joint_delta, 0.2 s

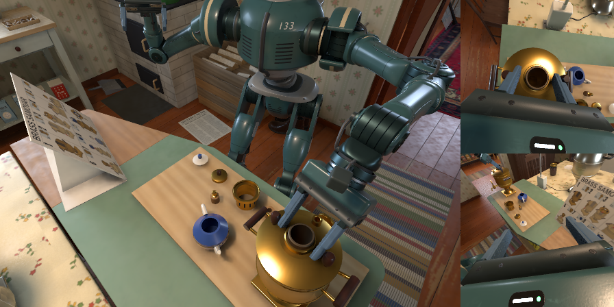R joints 10 58 64 133 -67 103 -3, 286 -346 362, 72 52 -46, 63 -77 13, 110. L joints 97 44 -84 62 -86 64 -7, 686 305 244, 57 -26 -78, -42 -91 0, 63. Torso joints 318. Base. Camera 930 323 672, -60 -36 -71, -47 88 -4

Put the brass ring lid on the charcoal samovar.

L529490506495501530511500
